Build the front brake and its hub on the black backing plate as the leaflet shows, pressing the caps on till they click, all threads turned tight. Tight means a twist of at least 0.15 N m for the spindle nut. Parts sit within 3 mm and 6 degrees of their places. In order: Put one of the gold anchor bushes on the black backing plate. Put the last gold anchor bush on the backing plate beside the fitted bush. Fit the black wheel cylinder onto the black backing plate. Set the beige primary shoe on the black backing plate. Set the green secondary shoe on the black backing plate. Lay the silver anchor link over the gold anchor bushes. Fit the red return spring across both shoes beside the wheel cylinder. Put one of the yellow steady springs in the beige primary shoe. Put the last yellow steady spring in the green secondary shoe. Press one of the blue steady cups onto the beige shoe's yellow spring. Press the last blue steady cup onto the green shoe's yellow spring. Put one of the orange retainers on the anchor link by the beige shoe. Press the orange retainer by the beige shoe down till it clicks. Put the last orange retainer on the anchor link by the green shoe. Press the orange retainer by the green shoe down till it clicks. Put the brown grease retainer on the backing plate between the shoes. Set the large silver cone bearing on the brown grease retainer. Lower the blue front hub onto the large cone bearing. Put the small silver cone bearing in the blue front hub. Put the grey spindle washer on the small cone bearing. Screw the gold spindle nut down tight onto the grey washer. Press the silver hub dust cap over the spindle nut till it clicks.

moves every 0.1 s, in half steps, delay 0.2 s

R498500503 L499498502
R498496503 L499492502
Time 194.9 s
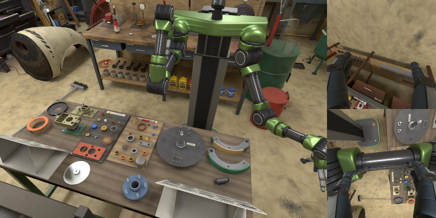C542 R507617508500600500470500405126t500425646i512574647m488574647e491641461 L702730374523588458534533588126t500575645i512426647m488426647e651699459

R498484503e500488500 L499482502e499482497
R498466503e500470500 L498464503e498466499
R498450503e500452500 L498446503e499450497
R498436503e500440500 L500434504e500444496
R498438503e500442500 L500436504e500444496
R498440503e500442500 L499438502e500444496
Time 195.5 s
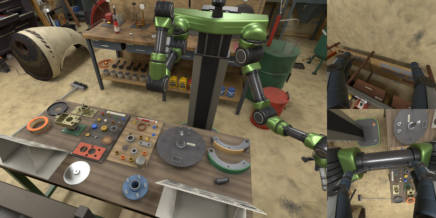C542 R507613508500600500470500405126t500425646i512574647m488574647e491636461 L702726374523588458534533588126t500575645i512426647m488426647e651695459

R500446504e500450500 L499444502e499446497
R498450503e500452500 L499446502e499446497
R498450503e500454500 L499448502e498446499
R498450503e500454500 L499448502e498446499
R498448503e500452500 L498446503e498446499
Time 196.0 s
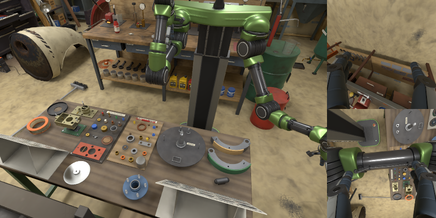C542 R507599508500600500470500405126t500425646i512574647m488574647e491621461 L702712374523588458534533588126t500575645i512426647m488426647e651682458

R498454503e502458501 L498452503e498448499
R498468503e502472501 L498464503e497456501
hold
hold
L499498502
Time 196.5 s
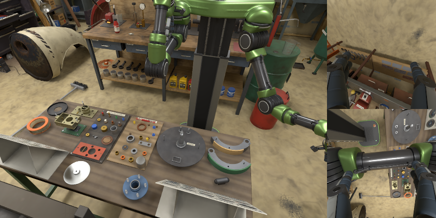C542 R507590508500600500470500405126t500425646i512574647m488574647e491613461 L702703374523588458534533588126t500575645i512426647m488426647e651672459

hold
hold
hold
R502492492510498490500t500503500i500497500m500497500 L495494513503514502500
R506482481523496476500t500511500i500489500m500489500 L489492524508530502500
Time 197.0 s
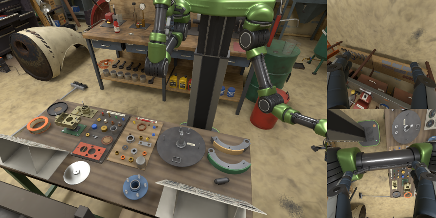C542 R507590508500600500470500405126t500425646i512574647m488574647e491613461 L702703374523588458534533588126t500575645i512426647m488426647e651672459

R516468468540492458500t500512500i500489500m500489500 L481492542514552503500
R523452463551490442500t500511499i500489499m500489499 L470492557520568505500
R533430470562494430500t500511499i500490499m500490499 L462490575523578504500
R539408480568498424500t500511500i500489500m500489500 L455490589525580500500
R538390478570504420500t500512500i500488500m500488500 L449490602526580499500
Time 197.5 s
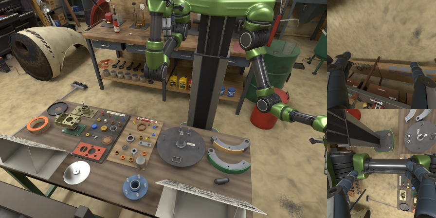C542 R511582502528591529480535409099t500441645i512558647m488558647e489623463 L698702382505592462563526573126t500575645i512426647m488426647e650677464

R534378468567510421500t500512500i500487500m500487500 L444490608525578496500
R523372451565516422500t500512500i500488500m500488500 L440490615525574493500
R513370432564520423500t500512500i500488500m500488500 L436492618523572492500
R501374413560524426500t500506500i500496500m500496500 L433492623522568489500
R491380398558528429500t500519496i500485498m500485498 L431494627520566488500
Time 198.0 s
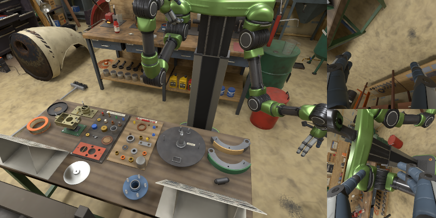C542 R519559496567546558505575434067t500458645i512541647m488541647e488630466 L687701402493597478592515536126t500575645i512426647m488426647e645685475

R478392384556534433500t500503500i500497500m500497500 L430494628519562487500
R468402372556536437500t500517496i500485498m500485498 L430494628516558488500
R458416362554538441500t500494502i500503501m500503501 L433494623513552489500
R449430354554538445500 L439494613510546490500
R441448348552540449500 L454496591508536491500
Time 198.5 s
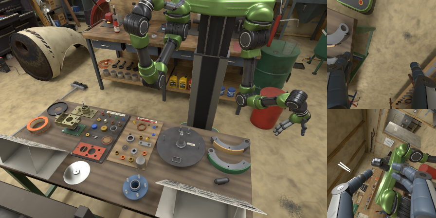C542 R515533469587479544538587467036t500474644i512527646m488527646e486638470 L671699431496600495599504489126t500575645i512426647m488426647e632695501

R436462345552542451500 L465496567506526494500
R430480344552542456500 L480498539
R423494342553544459500 L492498518503506499500
R417510346551544462500 L499500506
R413524348552544465500
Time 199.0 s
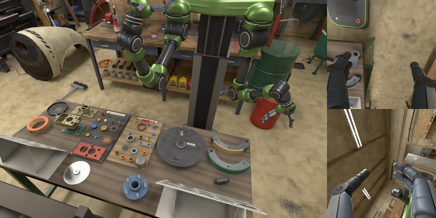C542 R501524435580440503559579484052t500465646i512534647m488534647e486644473 L664699445500600499596500471126t500575645i512426647m488426647e626697515

R410540353551542467500
R409554360552540469500
R407568368552540472500
R406580374553540475500
R405592383552540477500
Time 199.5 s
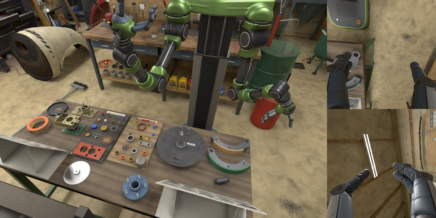C542 R484532405561431461572569491052t500465646i512534647m488534647e486647475 L664699445500600500596500471126t500575645i512426647m488426647e626697514

R410596395550536480500
R434578426538528485500
R459550459525518491500
R480526482514510496500
R489516491508506498500
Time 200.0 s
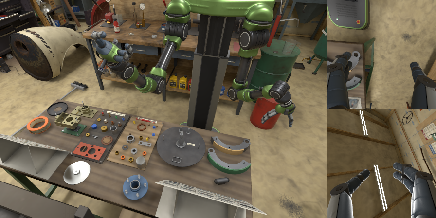C542 R465550381538443427579560494052t500465646i512534647m488534647e485651477 L664699445500600500596500471126t500575645i512426647m488426647e626697514

R489514491506504497500
R489514491506504497500
R488516493506504497500
R488516493508504498500
R488516493508504498500
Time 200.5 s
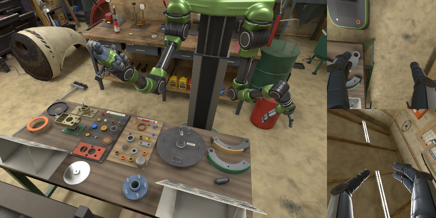C542 R462555378533448422581559495052t500465646i512534647m488534647e486652478 L664699445500600500596500471126t500575645i512426647m488426647e626696514

R488514493507504499500
R489516491507504499500
R489516491507504499500
R488514493506506497500
R488514493506506497500
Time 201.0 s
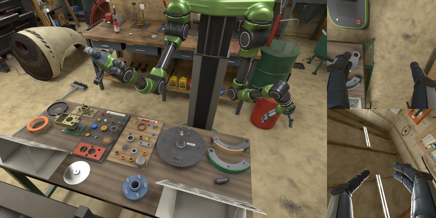C542 R460559375530452418581558495052t500465646i512534647m488534647e485653478 L664699445500600500596500471126t500575645i512426647m488426647e626696514

R483522490509508496500
R463558472523514492500
R440600455536522488500
R424636448547528485500
R421652453553530486500
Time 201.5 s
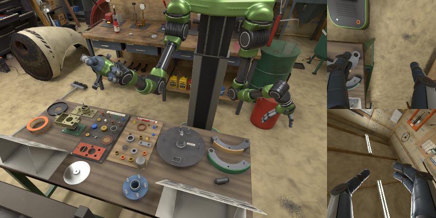C542 R453568370521462410583555496052t500465646i512534647m488534647e486654479 L664699445500600500596500471126t500575645i512426647m488426647e626696514

R422662463555530487500
R428666473558528487500
R433668485558526487500
R438672495558524487500
R443674507557524488500
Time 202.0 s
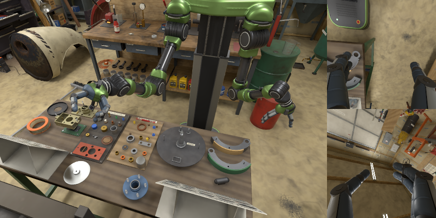C542 R437603361500499400588548499052t500465646i512534647m488534647e486658482 L664699445500600500596500471126t500575645i512426647m488426647e626696514

R448676519557522488500
R453674531560522488500
R460676539560520488500
R467672550560518488500
R471672560559518485500
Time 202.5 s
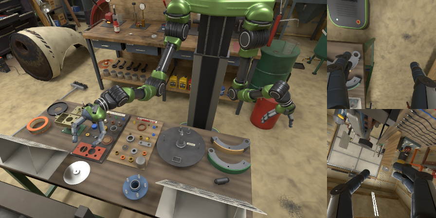C542 R425642365486540410592539503052t500465646i512534647m488534647e486662485 L664699445500600500596500471126t500575645i512426647m488426647e626696514

R479670571559516485500
R484666578559514485500
R492664587559512485500
R497658595560512483500
R504654603560512483500
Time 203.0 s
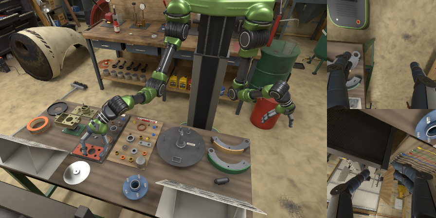C542 R421675378483572433596529507052t500465646i512534647m488534647e487665488 L664699445500600500596500471126t500575645i512426647m488426647e626696514

R510642604558510482500
R510598577542508487500
R506548542
hold
hold
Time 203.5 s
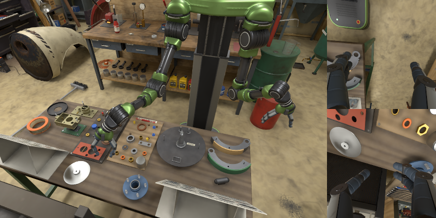C542 R422705398489594467599514508052t500465646i512534647m488534647e487669492 L664699445500600500596500471126t500575645i512426647m488426647e626696514

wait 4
R501496503 L501498503
hold
hold
hold
R509542542517502494500 L501500503
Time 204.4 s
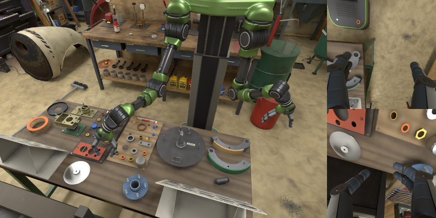C542 R422705398489594468599514508052t500465646i512534647m488534647e487669492 L664699445500600500596500471126t500575645i512426647m488426647e626696514

R518584579535504487500
R523608602544506483500
R523598598541506484500
R520574578535504487500
R518552558525504491500
R511526534515502494500
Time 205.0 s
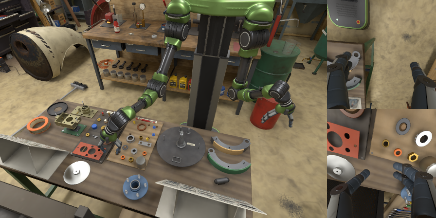C542 R425720412496599488600505507052t500465646i512534647m488534647e488671495 L664699445500600500596500471126t500575645i512426647m488426647e626697514

R506512517
hold
hold
hold
R497504505t500505500i500496500m500496500
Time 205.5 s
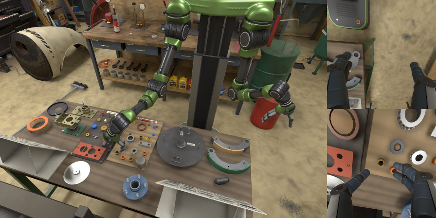C542 R427727420500600500600500506052t500465646i512534647m488534647e488672496 L664699445500600500596500471126t500575645i512426647m488426647e626696514

R495510509i500495500m500495500
R494524510t500506500i500495500m500495500
R496534511t500506500i500495500m500495500
R498542508502500501500t500506500i500495500m500495500
R499544506t500506500i500495500m500495500
R499536502t500506500i500495500m500495500
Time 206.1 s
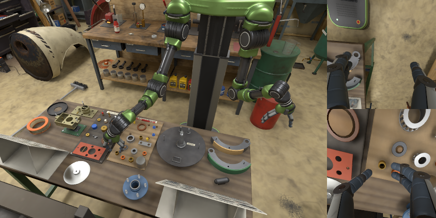C542 R426731421500600500600500506038t500472646i512528647m488528647e488673497 L664699445500600500596500471126t500575645i512426647m488426647e626697514

R502526501t500506500i500495500m500495500
Rt500506500i500495500m500495500
R501504503t500506500i500495500m500495500
Rt500506500i500495500m500495500
Rt500506500i500495500m500495500
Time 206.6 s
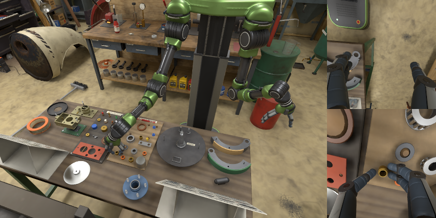C542 R426738422500600501600500506023t500481646i512521647m488521647e488672496 L664699445500600500596500471126t500575645i512426647m488426647e626697514

Rt500506500i500495500m500494500
Rt500502499i500499499m500499499
Rt500505497i500497498m500496498
Rt500508496i500495498m500494497
Rt500510496i500493498m500492497
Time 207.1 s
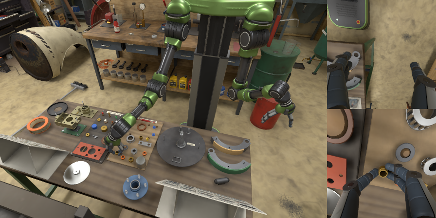C542 R426738422500600500600500506014t500486647i512517647m488517648e488672496 L664699445500600500596500471126t500575645i512426647m488426647e626696514

R503494502
R506476506i500493498
R516454512500498500500
R548440529500494500500
R583436549498490499500
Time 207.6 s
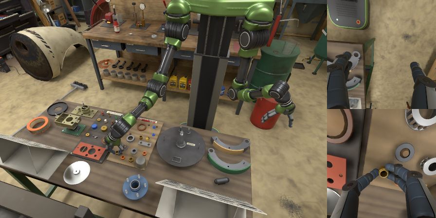C542 R426737422500600500600500506013t500487645i512516647m488517647e488673496 L664699445500600500596500471126t500575645i512426647m488426647e626697514

R615444565500486500500
R629452572500484500500
R638464573501484498500
R640472569501484498500
R642476566501482498500
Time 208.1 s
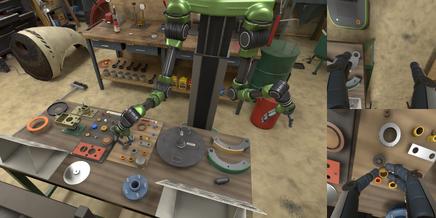C542 R445724433499600500599501514012t500487645i512516647m488517647e502687513 L664699445500600500596500471126t500575645i512426647m488426647e626697514

R644478562501482498500
R646478559501482498500
R649478554501482498500
R650478547501480498500
R653478542501480498500
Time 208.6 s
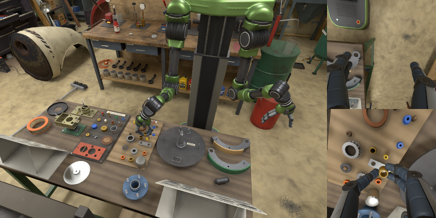C542 R475719446499600499596501526012t500487645i512516647m488517647e515694530 L664699445500600500596500471126t500575645i512426647m488426647e626696514

R654478536501478498500
R654476529501478498500
R656476521501478498500
R653476513501478498500
R647480504501480498500
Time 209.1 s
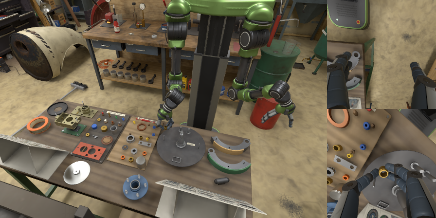C542 R507714453499600499591501541012t500487645i512516647m488517647e521696539 L664699445500600500596500471126t500575645i512426647m488426647e626696514

R633484499501480498500
R606494495501484498500
R576500495501488498500
R543504497
R521502500
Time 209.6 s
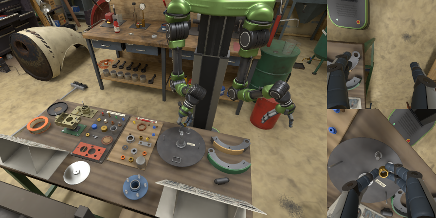C542 R534711454499600500585501553012t500487645i512516647m488517647e525695535 L664699445500600500596500471126t500575645i512426647m488426647e626696514

hold
hold
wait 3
R497500501
hold
hold
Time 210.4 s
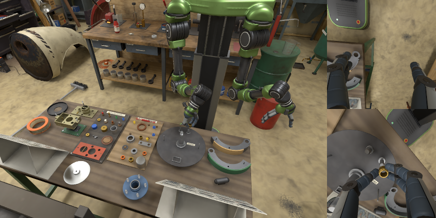C542 R538712453500600500584500554012t500487645i512516647m488517647e526695535 L664699445500600500596500471126t500575645i512426647m488426647e626696514

hold
R496508503501500498500
R494516503503500495500
R494524503
R495526504
R498528503
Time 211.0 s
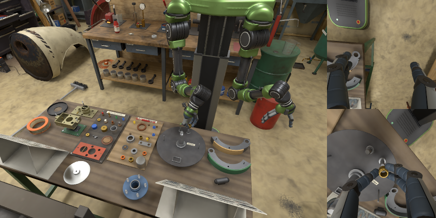C542 R538713453501600501584499554012t500487645i512516647m488517647e526695535 L664699445500600500596500471126t500575645i512426647m488426647e626696514

R498530503
R499536502
R499542502t500508497i500492497
R499542502
R499536502
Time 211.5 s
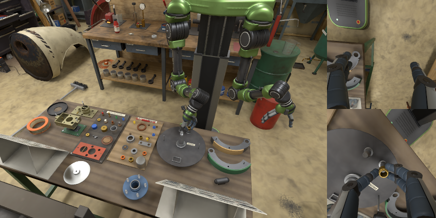C542 R537719453502600502584497554012t500487645i512516647m488517647e525696537 L664699445500600500596500471126t500575645i512426647m488426647e626696514

R499524502
hold
hold
hold
R499500502t500504499i500496499m500496499
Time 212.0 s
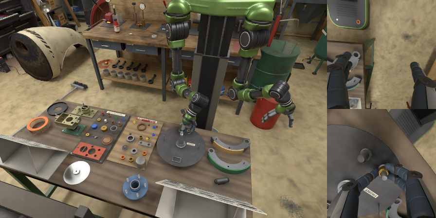C542 R537726453502600502584497554012t500487645i512516646m488517646e524696539 L664699445500600500596500471126t500575645i512426647m488426647e626696514

R499498502t500501500i500500501m500500501
R499496502t500498500i500501500m500501500
R499488502t500497500i500503500m500503500
R501464503t500496499i500504499m500504499
R495436502t500490500i500508500m500508500
R469414501t500484500i500514500m500513500
R436414501i500510500m500509500
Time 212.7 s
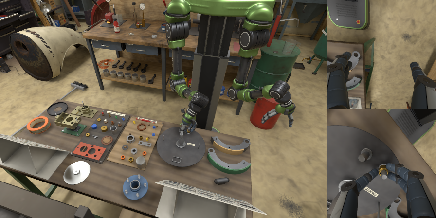C542 R537724453502600502584497554019t500484645i512519647m488520647e524696539 L664699445500600500596500471126t500575645i512426647m488426647e626697514

R395446499499500502500
R363488499
R344520500
R336532498
R336536498498500503500
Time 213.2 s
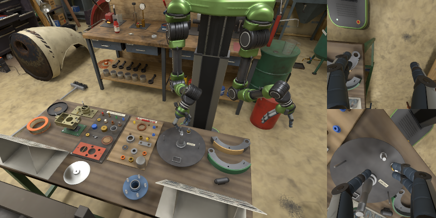C542 R520712453502600501584498554046t500468645i512531646m488531647e522696537 L664699445500600500596500471126t500575645i512426647m488426647e626697514

R336536498
R338536499
R339536497498498503500
R346536496
R360534497
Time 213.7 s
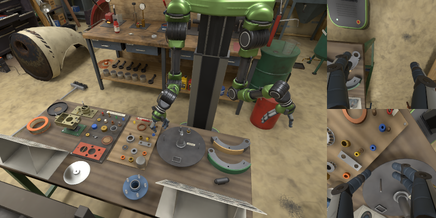C542 R486719451501600501584498555046t500468645i512531646m488531647e517696538 L664699445500600500596500471126t500575645i512426647m488426647e626696514

R391534498
R427532500
R461524501
hold
hold
